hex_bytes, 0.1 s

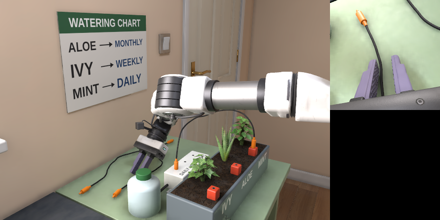R -95 471 856, -47 71 -52, -74 0 67, 22. Base. Camera 492, 0 29 96, 100 0 0

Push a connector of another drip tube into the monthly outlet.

800800800800800800BE9800800800
